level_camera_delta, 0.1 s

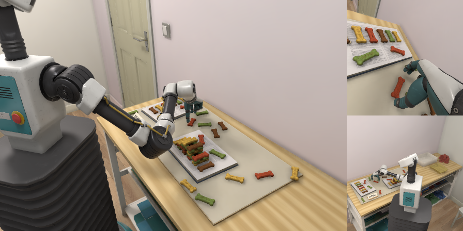R 55 681 1149, 0 100 0, 35 0 94, 79, tips 15 0 124, 24 94 125, 7 94 125, -10 40 66, -22 39 59. Base. Camera 734, -2 51 86, 100 5 0

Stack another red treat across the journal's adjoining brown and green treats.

R503501497500503500499t500500500i500500500m500500500r500500500l500500500 B500500500
